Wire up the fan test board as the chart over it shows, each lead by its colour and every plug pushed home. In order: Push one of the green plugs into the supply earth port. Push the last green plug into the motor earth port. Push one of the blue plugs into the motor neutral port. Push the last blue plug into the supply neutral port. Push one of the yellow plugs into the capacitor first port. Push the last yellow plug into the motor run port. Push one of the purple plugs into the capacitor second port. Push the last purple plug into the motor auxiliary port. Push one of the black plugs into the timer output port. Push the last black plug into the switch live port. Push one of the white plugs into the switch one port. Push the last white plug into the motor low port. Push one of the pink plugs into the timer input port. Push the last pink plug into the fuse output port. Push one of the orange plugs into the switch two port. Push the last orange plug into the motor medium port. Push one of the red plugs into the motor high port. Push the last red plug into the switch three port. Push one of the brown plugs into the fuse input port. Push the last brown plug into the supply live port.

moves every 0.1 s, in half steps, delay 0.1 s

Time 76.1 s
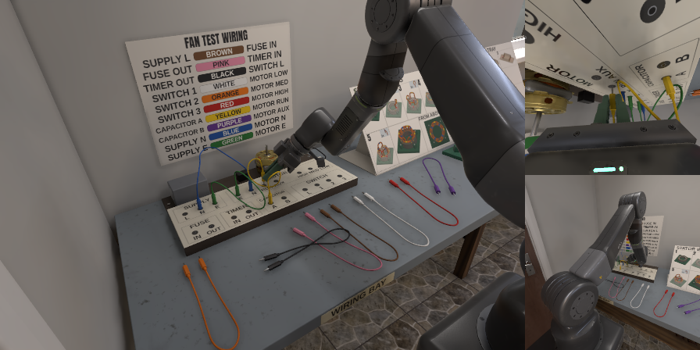C529 R492607449428569504497502400011e560497393

R501514498
R501518498
R499522498501500496500
R499522498
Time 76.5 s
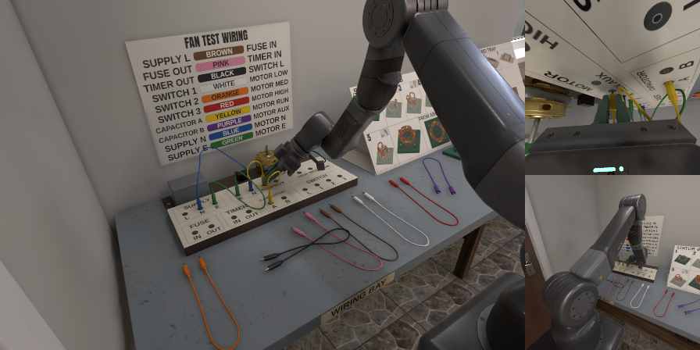C529 R492609449428569504497502400011e559499394

hold
hold
R501504498
R501498498500500500500
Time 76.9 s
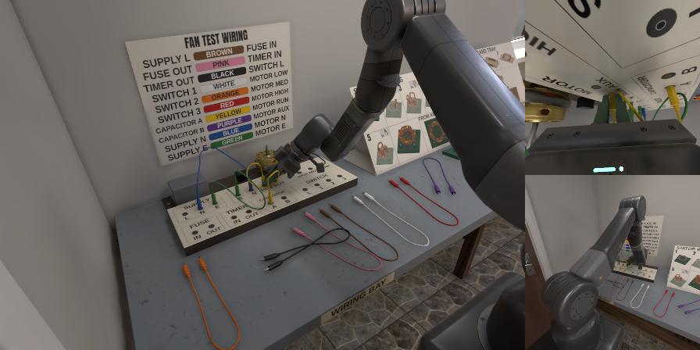C529 R492611449428569504497503400011e559500395

hold
hold
R501498498500500500513
hold
hold
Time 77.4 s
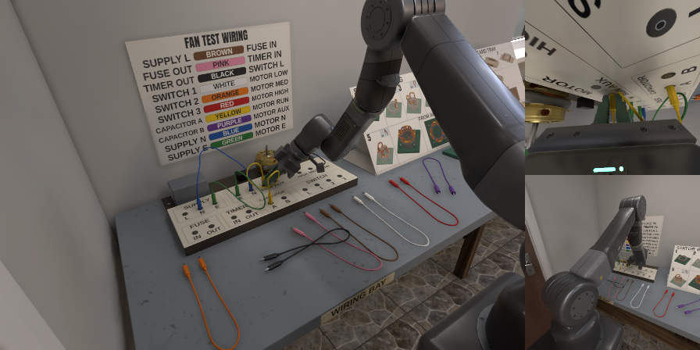C529 R492611449428569503497502400011e559500395

hold
R502496499
R509484498
R520466497
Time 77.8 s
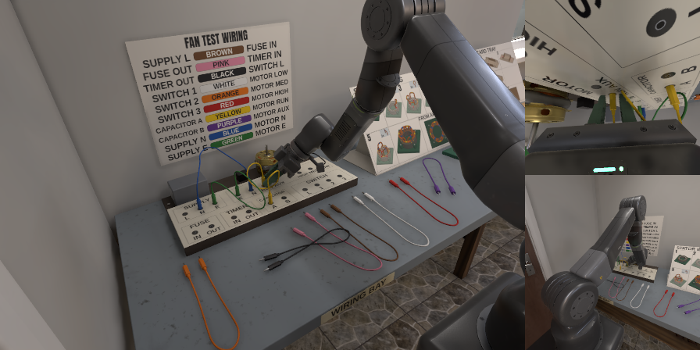C529 R492611449428569503497502400024e559500395

R534438497
R549414497
R559398496502502499500
R568398496502508499500
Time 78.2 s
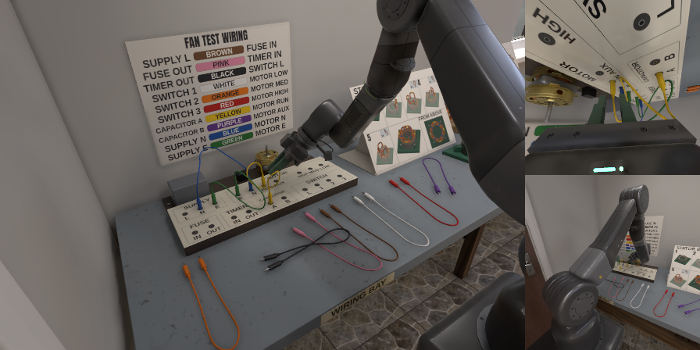C529 R500596449428569504497502400024e568487387

R578416495505520497500
R590440499510536494500
R600462499516550488500
R608476500518560480500
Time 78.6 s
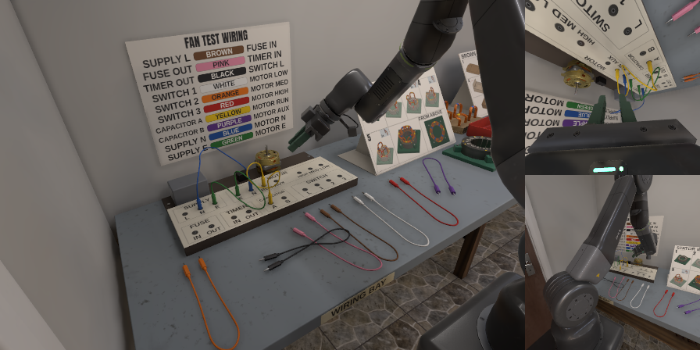C529 R515581449431570518482507402024e576476376

R609488498518562472500
R603494496515558469500
R582498496510546472500
R557502496505532476500
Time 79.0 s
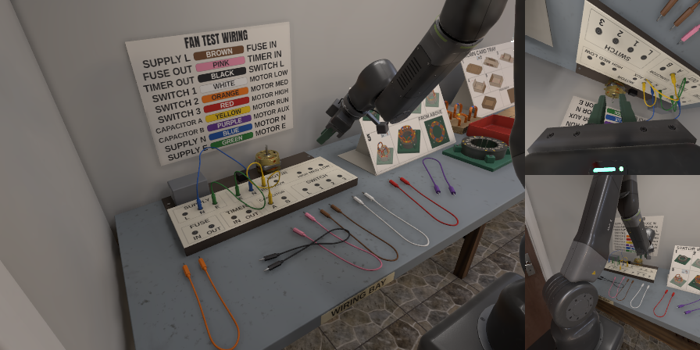C529 R538577449459575551446525420024e578465360

R544500500504526480500
R547500503502528480500e479496486
R561504499497534474500e470498487
R574510494491544466500
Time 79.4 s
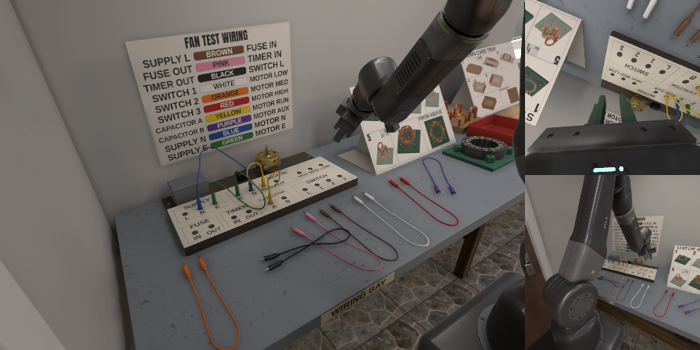C529 R550577449483578560434537434024e576463356

R588512498486554463500
R594516500477560464500
R595522496466564472500
R594526491458566478500
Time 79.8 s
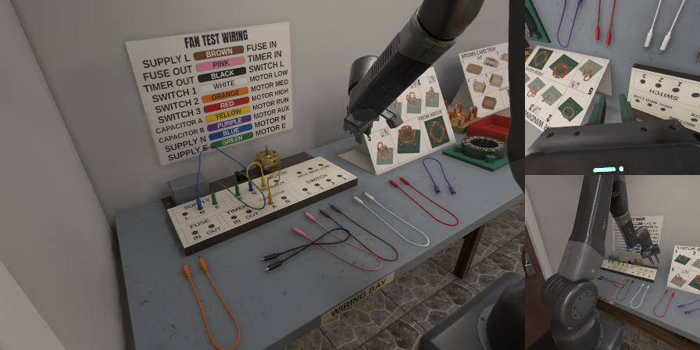C529 R568579449524583550424548456024e570465358

R590530490451566488500
R584534491449566498500
R581536492448562508500
R579538493449558519500
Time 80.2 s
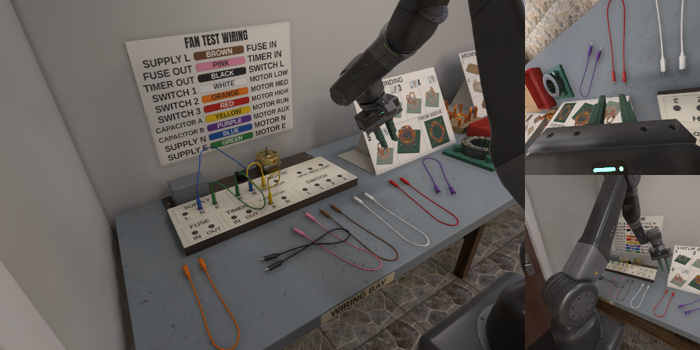C529 R587585447545589503413545480024e569476375

R581540494451554528500
R582542496453550532500
R584544497459544536500
R582544498465538536500
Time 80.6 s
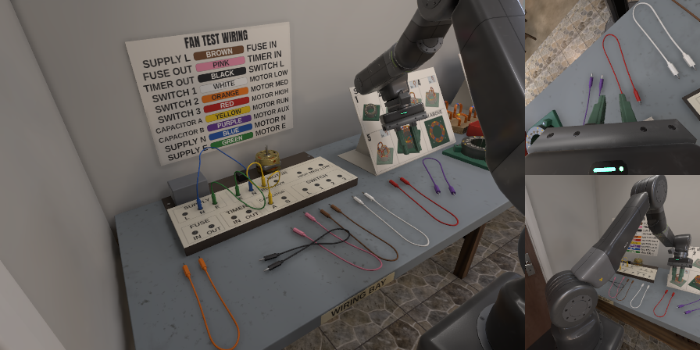C529 R606595447515586452403521507024e589498399

R570538497474530532500
R555530495482520526500
R537518494491512518500
R520510495495508509500
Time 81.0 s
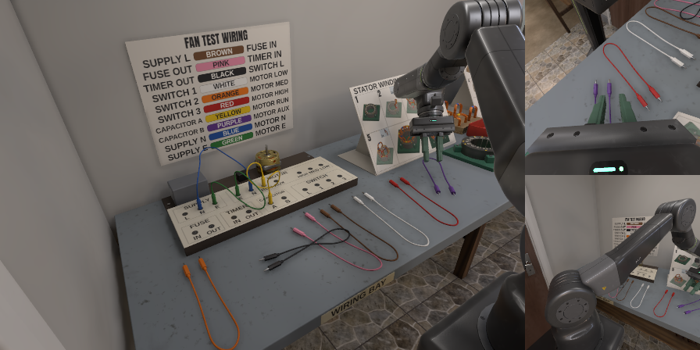C529 R619602446488577437403504523024e602511406

R507502498
hold
hold
hold
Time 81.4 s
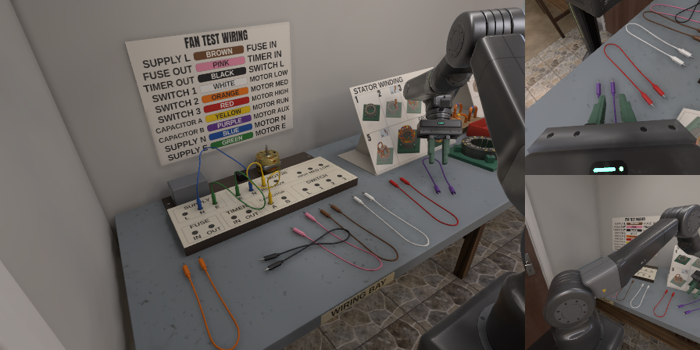C529 R622604446482575436404500527024e605514407

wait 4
R494512486
R491526473
R488540461
R488546455502500501500
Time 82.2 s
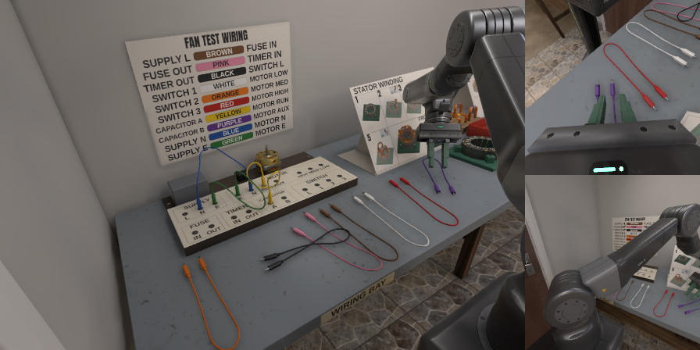C529 R621608443483575436404500527024e604513407

R489544459
R492536471
R494526484
R496516493
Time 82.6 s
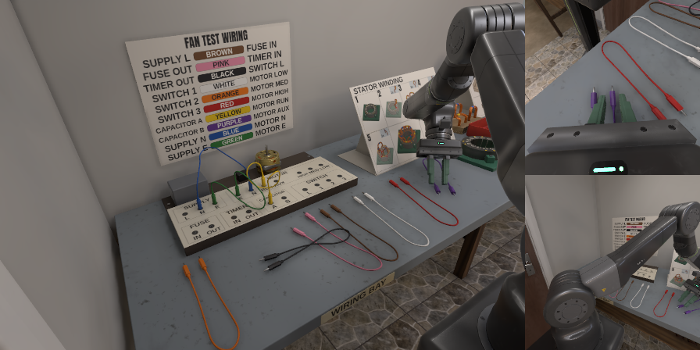C529 R619616436482575436404500527024e604512407

R499506496
hold
hold
R499498498500500500476
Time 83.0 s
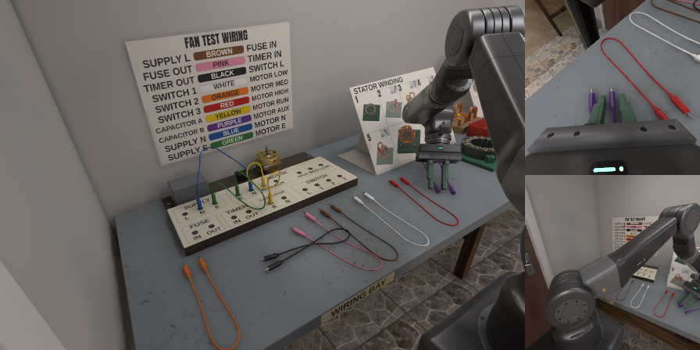C529 R619619435482575436404500527024e604513407

hold
hold
hold
hold
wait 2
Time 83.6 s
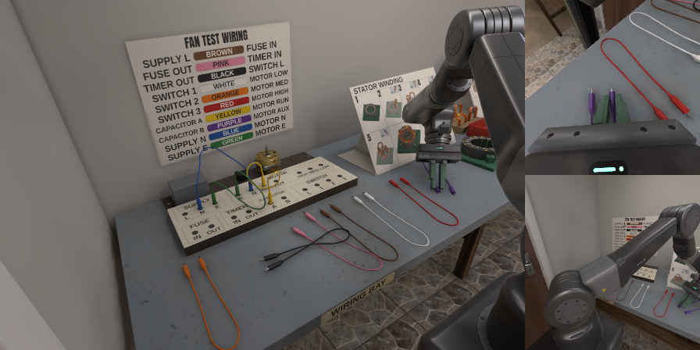C529 R619619435482575436404500527011e604513407

hold
R499478502
R499456504
R493430502500498500500
R481414493498496499500
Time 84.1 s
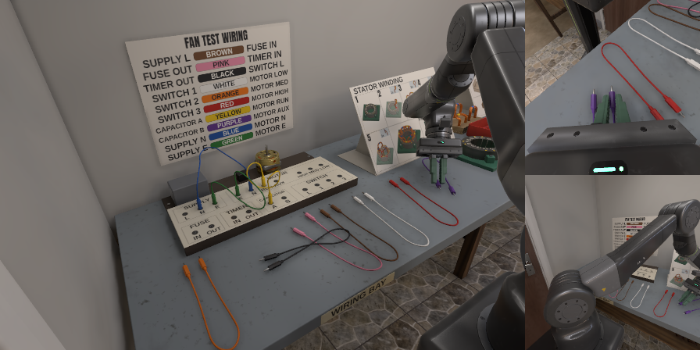C529 R619613436482575437404500527011e604511406

R455410475496490499500
R432418456496484501500
R414426444496480505500
R409432441501478511500
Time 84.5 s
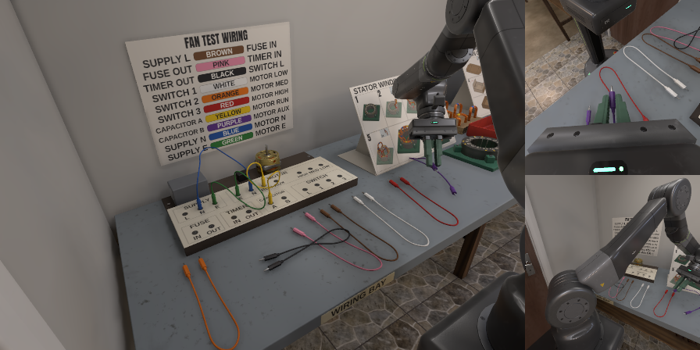C529 R608595430488574434402500518011e597497398

R402442443512474524500
R394450447522470540500
R388462454536468556500
R385474459545466567500
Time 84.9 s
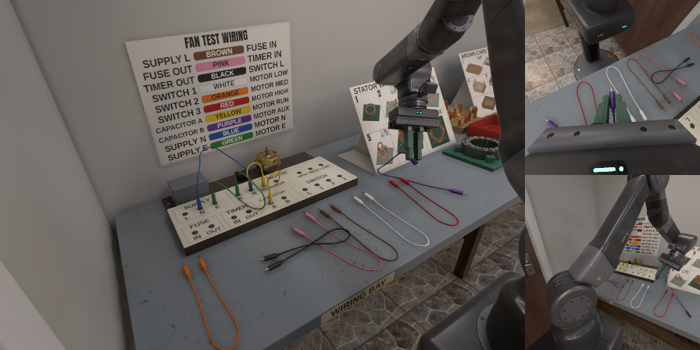C529 R583583417482580443404473492011e585477379

R383482467554466572500
R382486477563466572500
R380492489569468565500
R380500503573472558500
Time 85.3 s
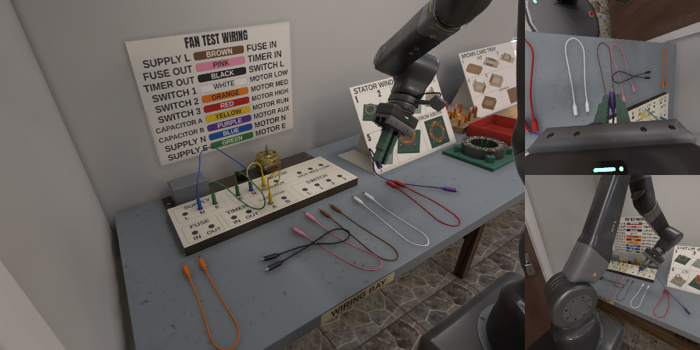C529 R561580412455583467430444456011e583468366

R382508520576474549500
R384514536576478538500
R383518546574480525500
R384522550570482516500
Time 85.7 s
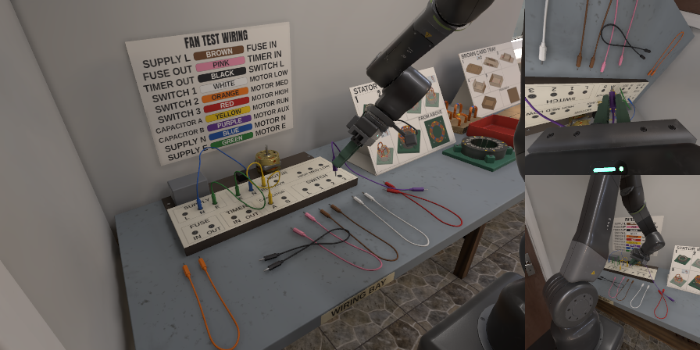C529 R536582417432574499459461418011e580464360

R390528552560484509500
R399536548549488504500
R421548536533492501500
R446560522519496499500
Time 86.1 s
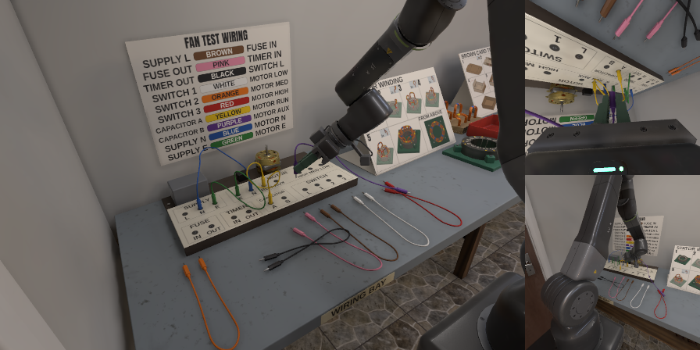C529 R513589427428567519470495405011e570469365

R469560514
R481554507
R491538502
R496522501
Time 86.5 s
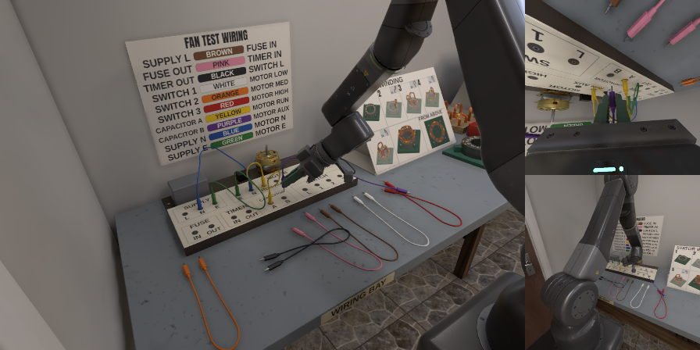C529 R506602430428566521471500404011e563478375

R500510500
hold
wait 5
R502498501
hold
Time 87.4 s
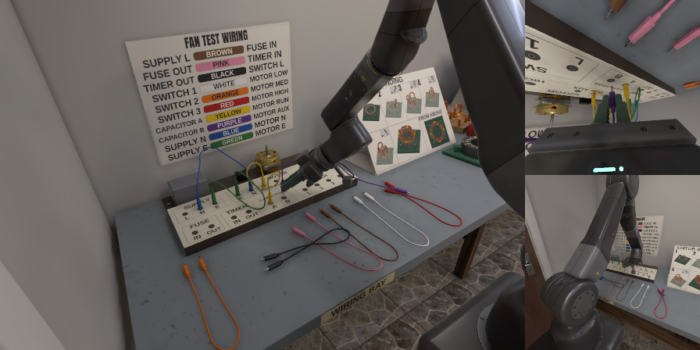C529 R506604430428566521471500404011e562480377

R501498498
hold
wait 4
R502506499
R502514499502500501500
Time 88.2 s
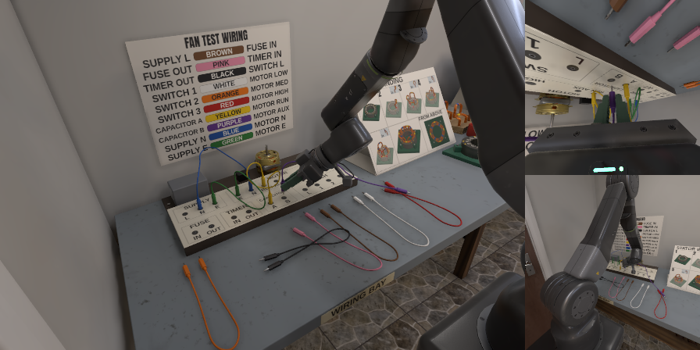C529 R506604430428566521471500404011e562480377

R502518499
R501518496
R501518496
R501518498
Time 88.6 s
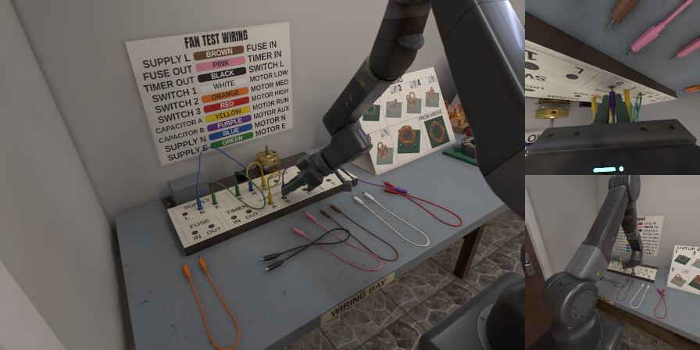C529 R506607430428565522471501404011e562482380

R498522499499500498500
R498522499499500496500
R498520499
hold
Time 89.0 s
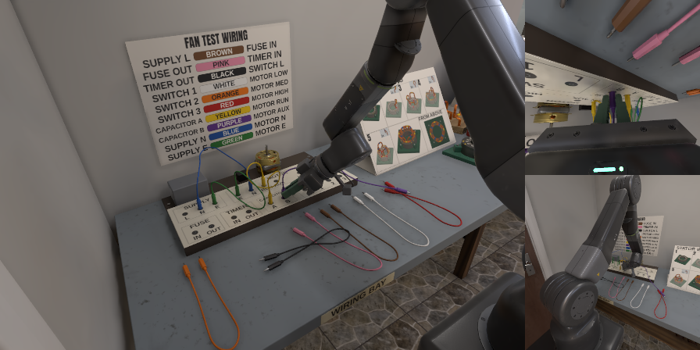C529 R506610430428565522472501404011e561485382

R501504498499500498500
R502498499500500500500
hold
hold
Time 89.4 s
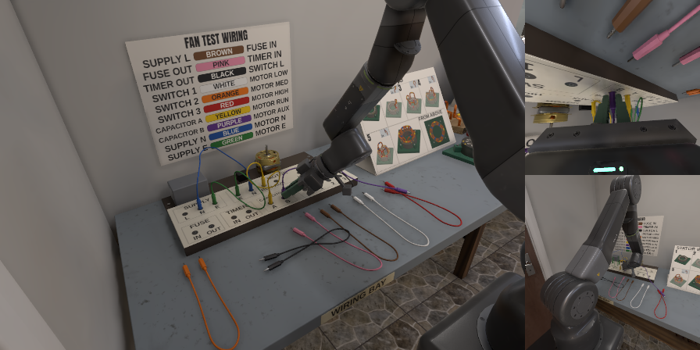C529 R506610430427565522472500404011e561485382

R502498499501500498513
hold
hold
hold
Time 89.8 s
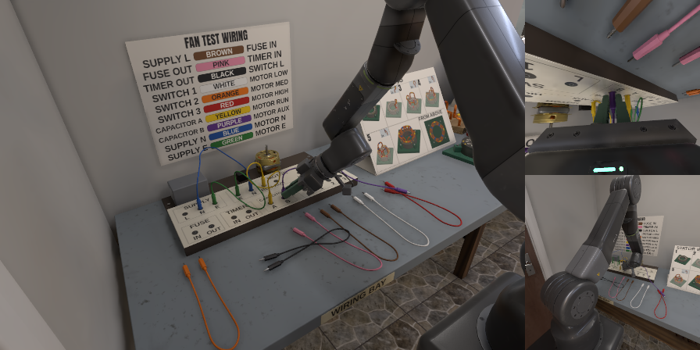C529 R506610430428565522472501404011e561484382

hold
hold
R501496496
R507484496
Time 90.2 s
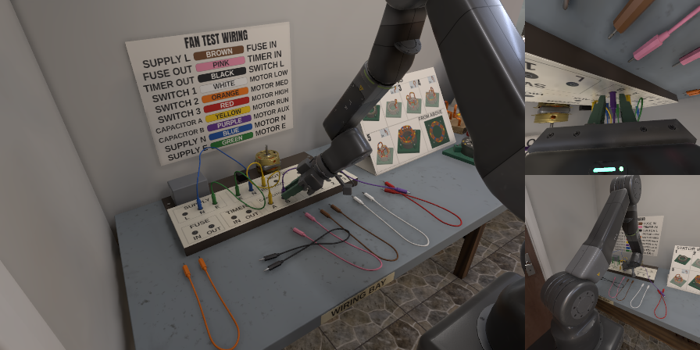C529 R506610430428566522472501404024e561484382

R516468494
R530444490
R544422485
R552406484
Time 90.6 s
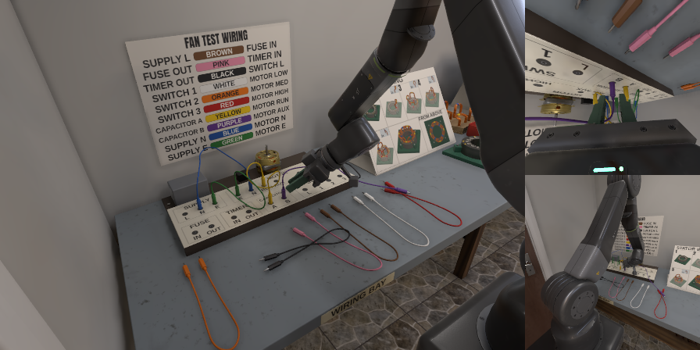C529 R512599428428566522471501404024e567476374

R556408487496498499500
R566436496490496493500
R577470505484494485500
R585504514474488474500
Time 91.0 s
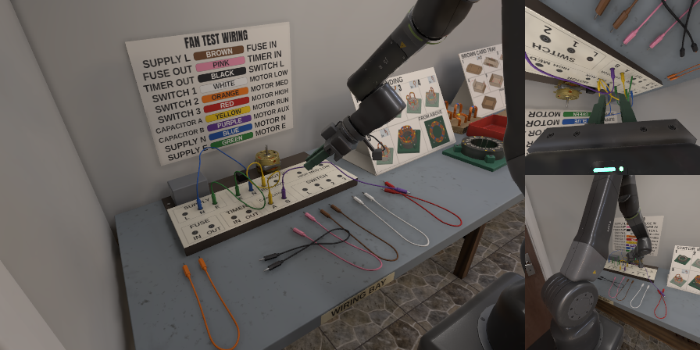C529 R524585427430569517473497404024e574468364

R588528519467484463500
R587540523464484452500
R583538522463486440500
R581536521466488428500
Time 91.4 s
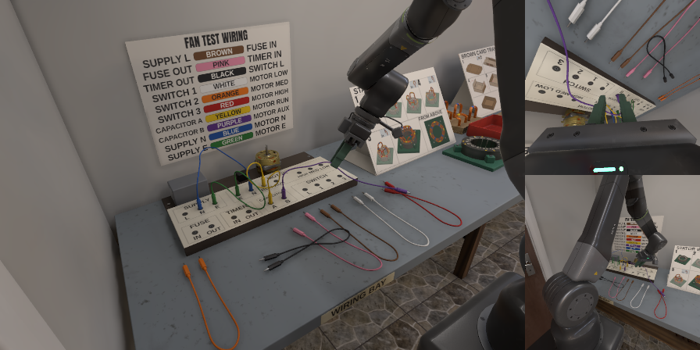C529 R543590431452587492480480404024e575471369

R579536521471492421500
R579536521477496414500
R579534521482500410500
R581534523489502407500
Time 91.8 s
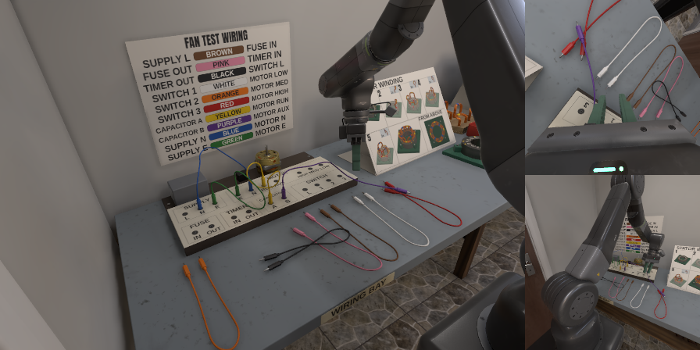C529 R560598436508595471471475408024e566481380

R579532522493502409500
R569528520497502422500
R558524516500502440500
R542518512503502459500
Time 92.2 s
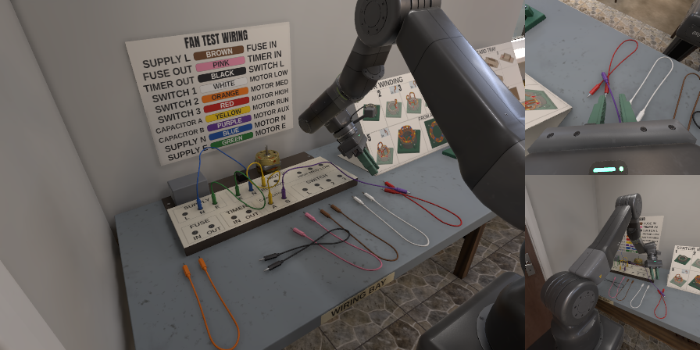C529 R577604441562571466457494410024e554501394

R525510507503500476500
R510504501
R502502499
R501500498501500498500
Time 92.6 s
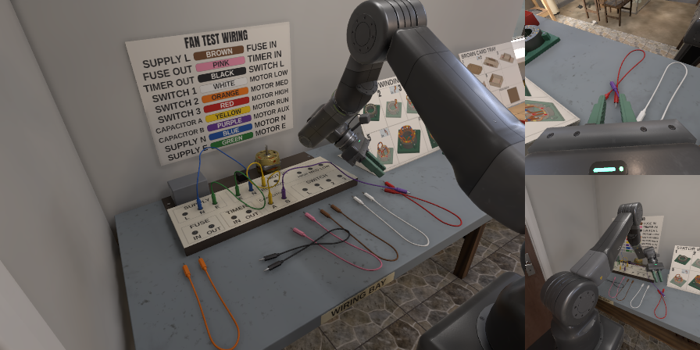C529 R580606442569564467457500410024e553505396

hold
hold
hold
R510498493501492511491
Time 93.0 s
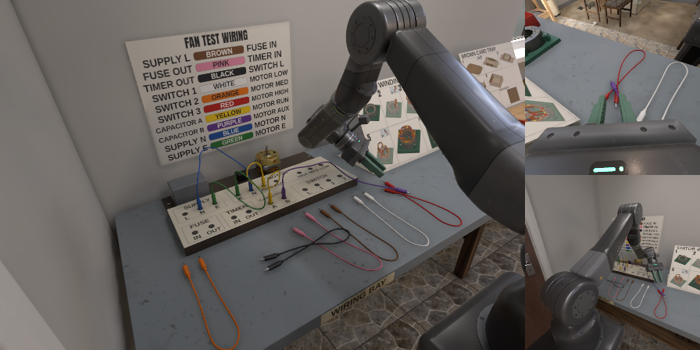C529 R580606442570564467457500410024e553506396

R520498489506482523500
R530496482511474534500
R536500477511468541500
R538512476512470539500
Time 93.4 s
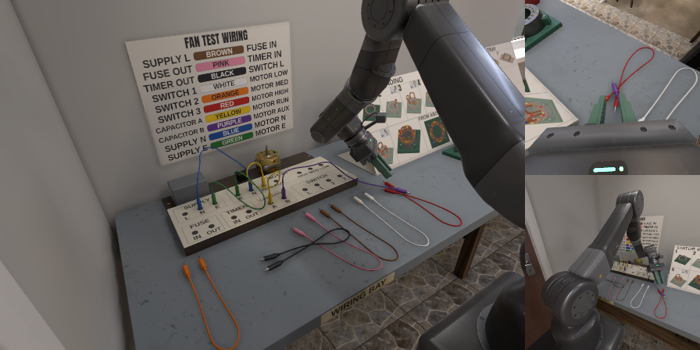C529 R585606440561577480471498404018e558496391

R535528479510476530500
R525542484505484518500
R517546490
R512536495501498502500
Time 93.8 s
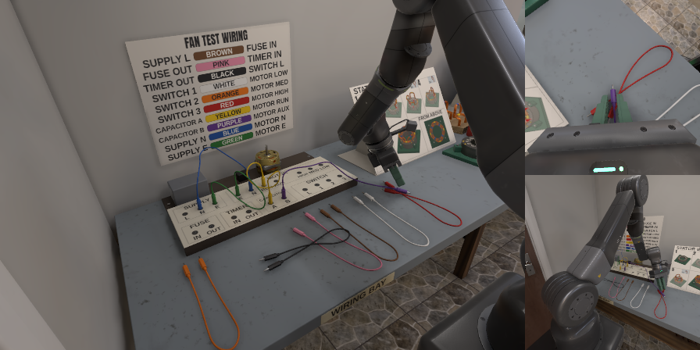C529 R592613436547588493486499401015e566486386

R507520498502500501485
R503508497
hold
hold
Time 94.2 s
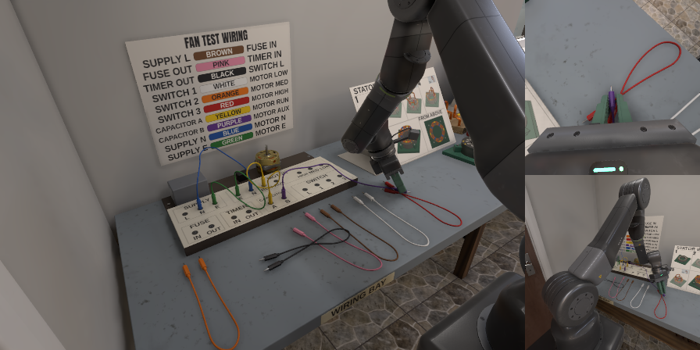C529 R593617436547588493486500401012e567489389

hold
hold
hold
hold
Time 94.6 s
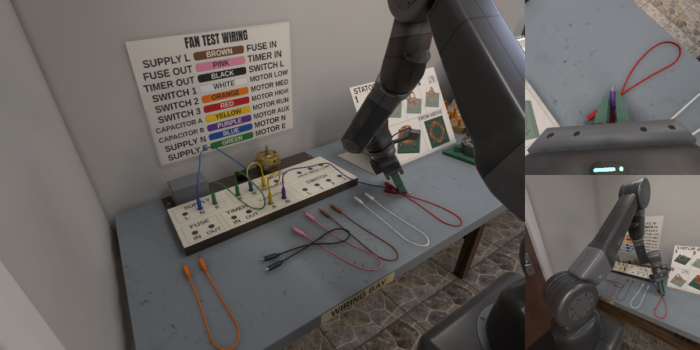C529 R593617436547588493486500401010e567489389

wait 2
R498478499
R496456499
R488430497501500502500
R474414495500500508500
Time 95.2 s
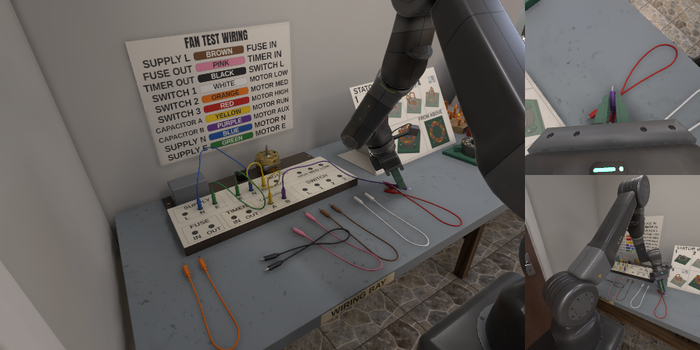C529 R592611436547588493486500401010e568484384

R443422490498498522500
R410442487498498537500
R387458489500500552500
R373468495498502564500
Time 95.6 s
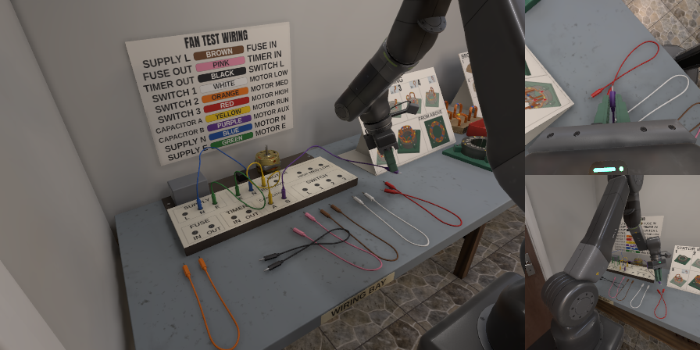C529 R581597434533594494488498401010e568476374

R367474506499502570500
R365478520503502571500
R364482532505502570500
R366484541506500566500
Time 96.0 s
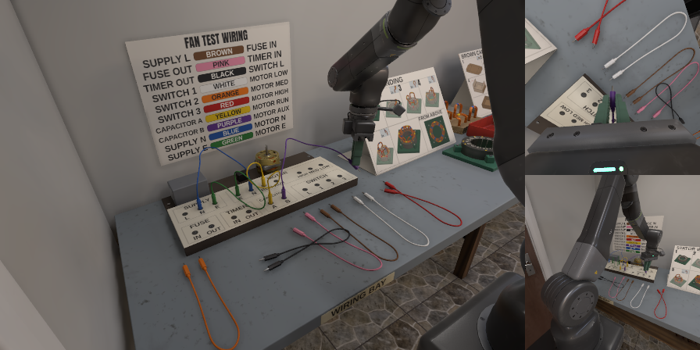C529 R553592436485599494489492401010e570472370

R365486549508498559500
R368488554510496553500
R374496554510496544500
R388506551510496536500
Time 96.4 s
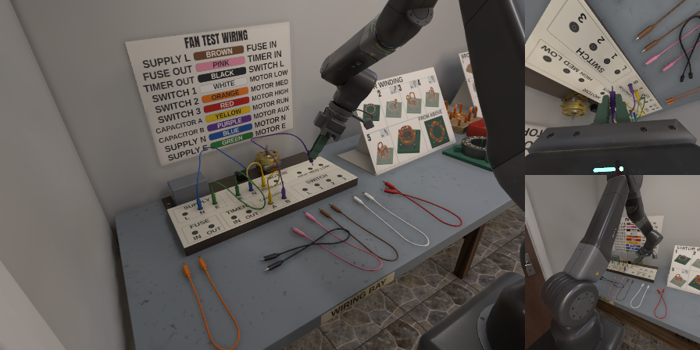C529 R524589446446584498494494400011e568478376

R412528537510496524500
R440548520506498514500
R464558509
R481556501
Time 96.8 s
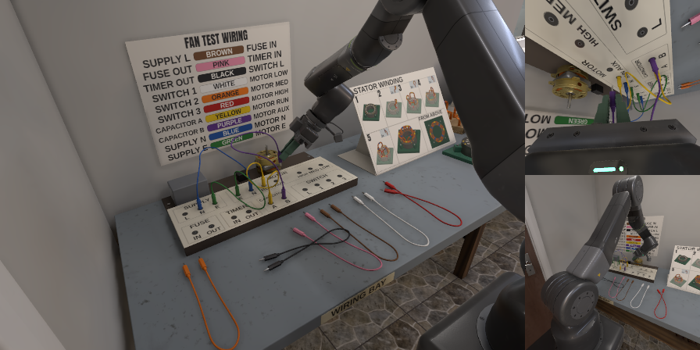C529 R505594454431573501498500400011e561488385

R490540499
R494524498
R499510498
hold
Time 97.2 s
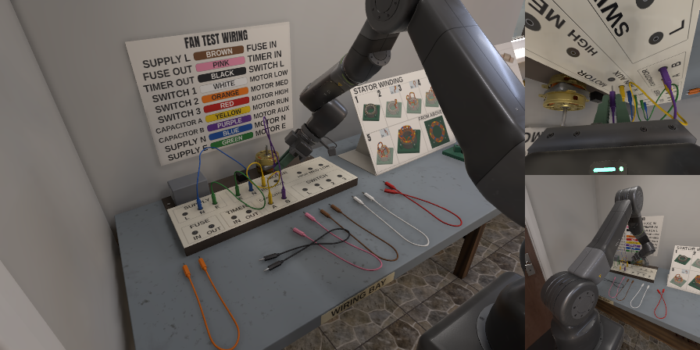C529 R502603455430572501497500400011e559493389

hold
hold
hold
hold
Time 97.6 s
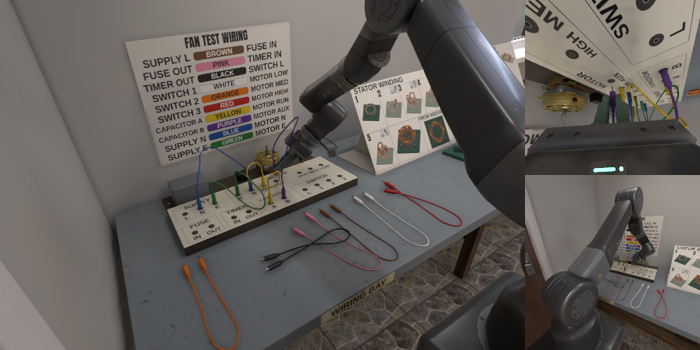C529 R502603454431572502497500400011e559493389

hold
hold
hold
hold
